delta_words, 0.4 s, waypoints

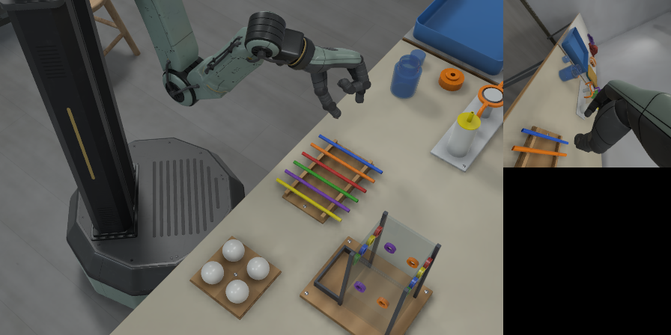R 199 988 907, 37 86 -35, 83 -14 54, 27, tips 20 22 149, 20 83 150, 8 53 90, -13 48 80. Base. Camera 1903, -1 80 60, 100 1 0

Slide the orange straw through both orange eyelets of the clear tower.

R left 64 down 49 away 1 tipnear 10 ccw 10 tipright 7 close 21t500517500i500489500m500500500r500500500 B500500500
